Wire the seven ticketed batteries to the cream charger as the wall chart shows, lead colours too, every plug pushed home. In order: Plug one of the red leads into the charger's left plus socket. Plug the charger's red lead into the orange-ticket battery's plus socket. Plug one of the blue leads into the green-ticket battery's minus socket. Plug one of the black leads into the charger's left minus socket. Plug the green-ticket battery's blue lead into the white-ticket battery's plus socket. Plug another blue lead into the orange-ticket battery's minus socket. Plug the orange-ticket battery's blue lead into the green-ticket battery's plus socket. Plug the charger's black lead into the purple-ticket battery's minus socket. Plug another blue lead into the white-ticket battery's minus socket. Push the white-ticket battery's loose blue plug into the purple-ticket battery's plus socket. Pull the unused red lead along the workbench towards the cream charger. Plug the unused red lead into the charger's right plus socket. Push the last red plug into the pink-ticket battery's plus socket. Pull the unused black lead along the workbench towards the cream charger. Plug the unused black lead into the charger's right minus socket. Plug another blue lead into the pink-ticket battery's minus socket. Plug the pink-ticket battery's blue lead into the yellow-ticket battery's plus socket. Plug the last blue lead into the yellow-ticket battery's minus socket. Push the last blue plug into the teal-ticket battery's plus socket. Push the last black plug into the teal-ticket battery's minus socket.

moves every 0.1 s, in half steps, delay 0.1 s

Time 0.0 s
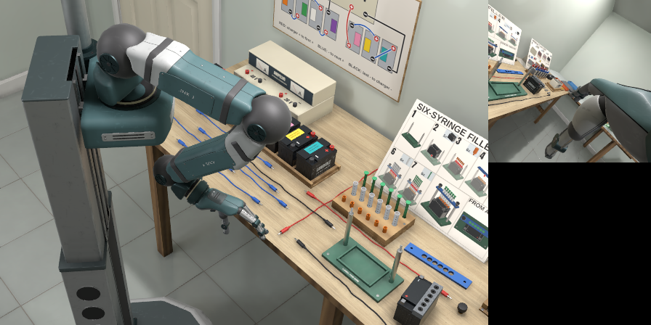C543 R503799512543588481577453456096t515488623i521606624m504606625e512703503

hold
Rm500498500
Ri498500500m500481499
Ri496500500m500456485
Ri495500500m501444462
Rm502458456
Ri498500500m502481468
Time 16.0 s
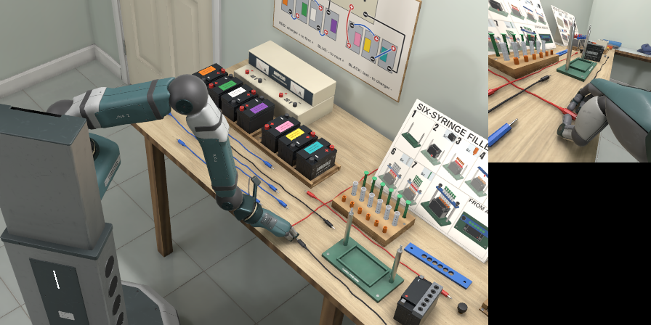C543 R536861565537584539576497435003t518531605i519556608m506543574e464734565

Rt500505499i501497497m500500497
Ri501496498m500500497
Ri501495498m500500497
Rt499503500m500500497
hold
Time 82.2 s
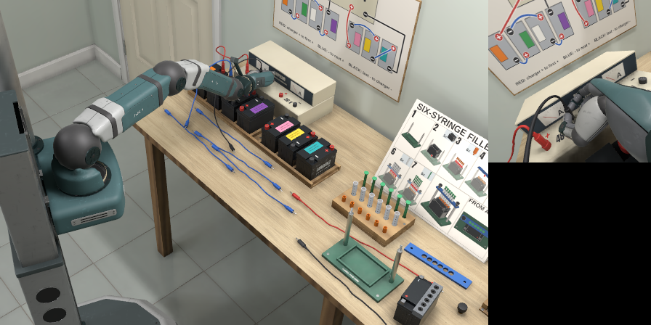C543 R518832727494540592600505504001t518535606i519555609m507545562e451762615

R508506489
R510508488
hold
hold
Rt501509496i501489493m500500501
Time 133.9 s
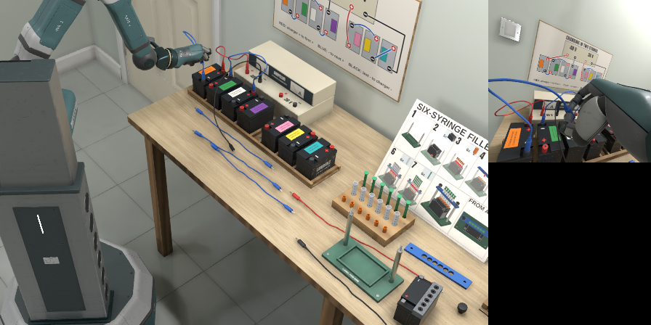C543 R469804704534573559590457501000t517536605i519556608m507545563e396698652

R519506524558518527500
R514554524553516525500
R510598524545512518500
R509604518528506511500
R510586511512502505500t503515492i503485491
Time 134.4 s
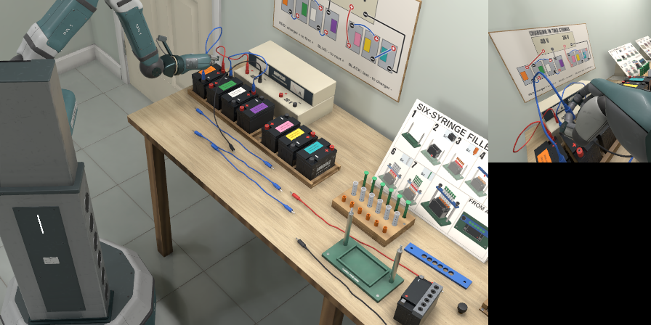C543 R473811712531544584595487472000t517536605i519556608m507545563e406711660

R508564507t503512494i502488494m500501499
R507550505t503509495i502490495
R505530502t502508496i501492496
hold
Ri501492495m500500501
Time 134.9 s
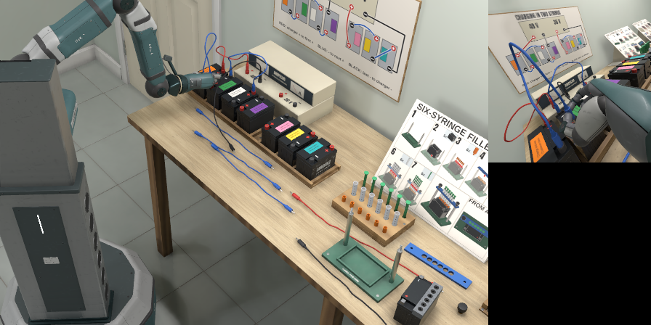C543 R476828715531540586595491470001t518535606i519556609m507546562e414726666

hold
hold
hold
hold
hold
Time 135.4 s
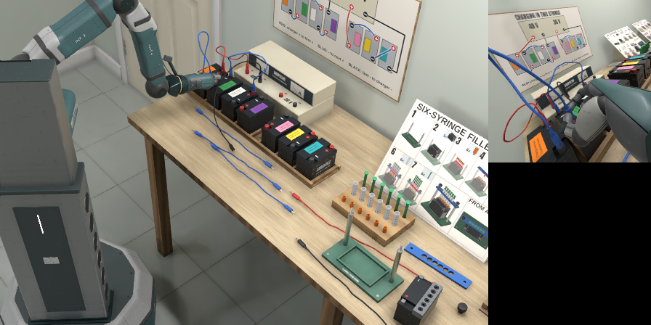C543 R476827715531540586595491470001t518535606i519556608m506546563e414726666

R502506499498502510500
R502514499497502517500
R499512498t502509496i501491495
R500506500t502508496i501492495
R500506500
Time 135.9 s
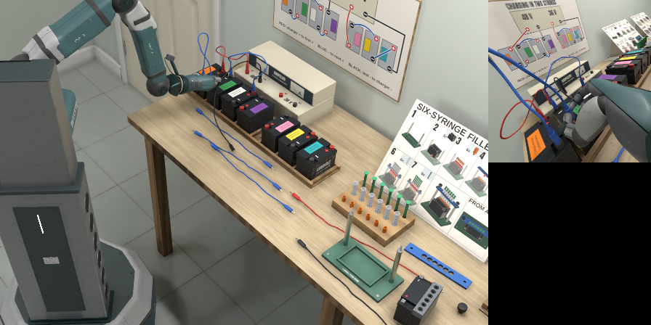C543 R476830714528543585595498469001t518535606i519556608m506546563e414725665

R500506500
R500508500t501508496i502491495
R500508500
hold
Rt501509496i501490495
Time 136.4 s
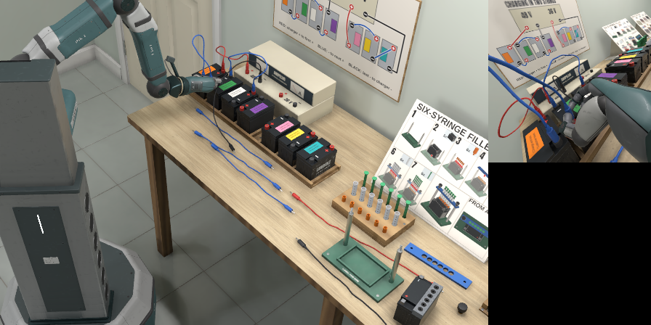C543 R476831715528544585595498469001t518535606i520556608m506546563e415727666

Rt501511495i501489493
Rt501513494i501487492
Rt502514493i502486491
Rt502516491i502484490
Rt502518490i502483489
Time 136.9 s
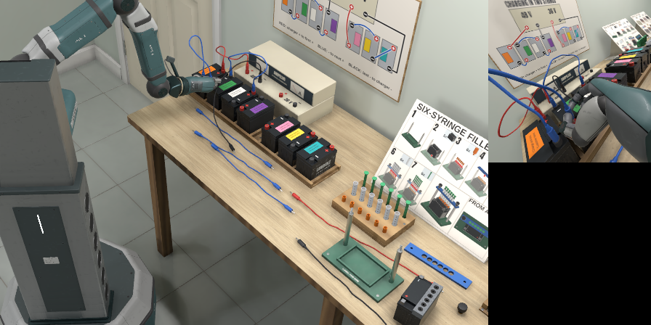C543 R476831715528544585595498469001t518535606i519556608m506546563e415727666

hold
hold
hold
R499506498497498495500
R499508498493496490500
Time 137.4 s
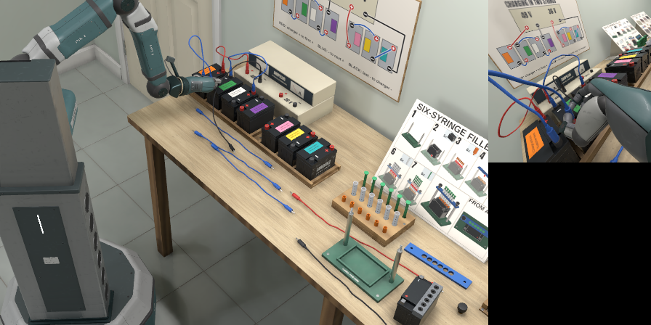C543 R476831715529544585595497470000t518535606i519556608m506546563e415727666

R499512498493496490500
R497516499495498489500
R497518499497498490500
R497522499497498490500
R497526499496498493500
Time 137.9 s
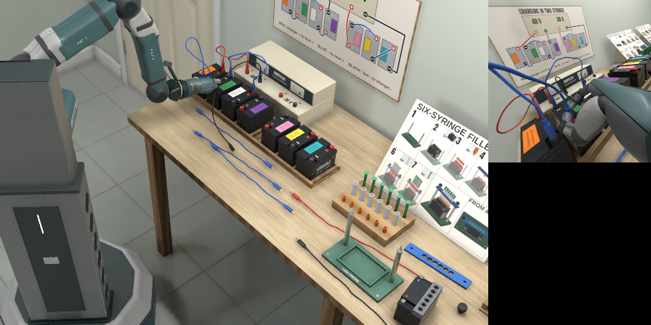C543 R476833714531544584595486473000t520536606i519556608m506546563e416730667

R497528499
R497526499
hold
hold
hold
